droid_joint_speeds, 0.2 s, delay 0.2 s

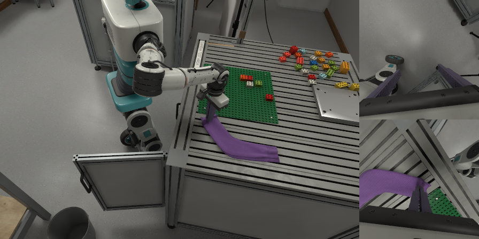R joints 45 123 -57 133 103 -68 5, 236 -455 987, 3 1 -100, -17 99 0, 3. L joints 54 61 -122 106 39 -41 9, 235 331 623, 0 1 -100, 92 40 0, 128. Torso joints 402. Base. Camera -195 -1000 1790, 29 56 -77, 91 -40 5

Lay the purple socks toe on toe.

[-0.02, -0.03, -0.03, -0.02, -0.04, 0.03, 0.01, 0.70, 0.00, 0.00, 0.00, 0.00, 0.00, -0.01, 0.00, 0.00, 0.000, 0.000, 0.000, 0.00]
